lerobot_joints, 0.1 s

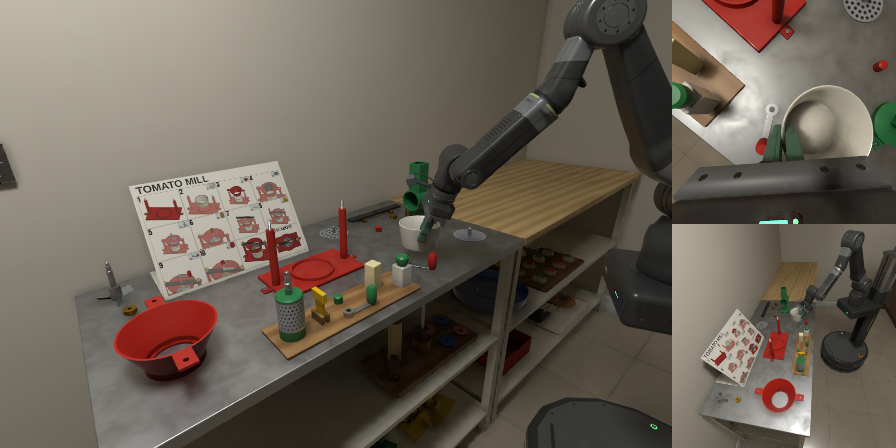R joints -17 43 92 -15 26 8, 626 77 82, 36 -1 -93, 35 -93 14, 5. Torso joints 483. Base. Camera 423 976 475, 43 -83 -36, -89 -44 -4
{"j1.pos": -16.6, "j2.pos": 43.2, "j3.pos": 92.1, "j4.pos": -15.4, "j5.pos": 25.6, "j6.pos": 7.6, "grip.pos": 5, "t1.pos": 482.7, "forward.pos": 0.0, "left.pos": 0.0, "turn_left.pos": 0.0}

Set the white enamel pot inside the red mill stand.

{"j1.pos": -19.2, "j2.pos": 40.5, "j3.pos": 89.0, "j4.pos": -8.8, "j5.pos": 30.4, "j6.pos": -4.7, "grip.pos": 0, "t1.pos": 482.7, "forward.pos": 0.0, "left.pos": 0.0, "turn_left.pos": 0.0}
